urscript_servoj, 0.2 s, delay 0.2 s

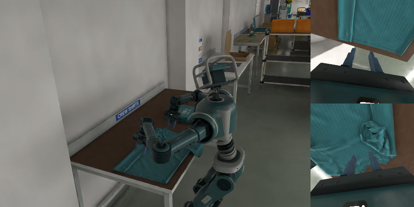R joints 74 44 -74 125 -108 98 -4, 393 -144 941, 19 0 -98, 97 -15 19, 37. L joints 85 75 -80 127 -100 86 -40, 404 300 973, 26 0 -96, -96 3 -26, 40. Torso joints 379. Base. Camera -334 1490 1829, 43 -83 -37, -89 -44 -5
servoj([1.2857, 0.7642, -1.2905, 2.1880, -1.8880, 1.7185, -0.0665]) # right
rq_move(169) # right
servoj([1.4755, 1.3022, -1.3944, 2.2142, -1.7527, 1.4941, -0.6939]) # left
rq_move(163) # left
set_torso([0.379])
set_base([0.000, 0.000, 0.0000])

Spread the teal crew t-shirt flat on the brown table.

servoj([1.2772, 0.6919, -1.3154, 1.8983, -1.8572, 1.6545, -0.3767]) # right
set_base([0.000, 0.000, -0.0002])
